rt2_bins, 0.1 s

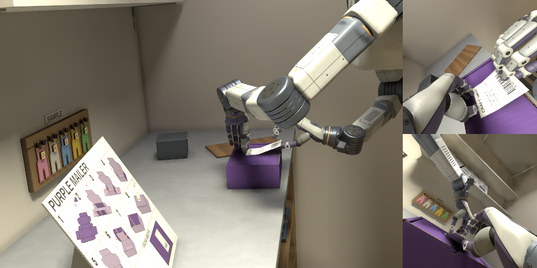R 350 -43 915, 90 -4 -43, 43 -2 90, 21, tips 14 26 124, 21 62 125, 4 62 125, -12 63 121, -28 65 109. L 460 -48 890, -2 -1 -100, -6 100 -1, 21, tips 16 -29 124, 21 -66 126, 4 -65 126, -12 -64 121, -27 -66 109. Base. Camera 248 1558 1335, 21 -95 -23, -98 -19 -8

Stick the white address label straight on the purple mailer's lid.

0 117 127 123 129 131 130 208 128 130 128 128 128 128 128 128 128 128 128 128 128 128 128 128 128 128 128 128 128 190 127 128 129 128 128 128 128 128 128 128 128 128 128 128 128 128 128 128
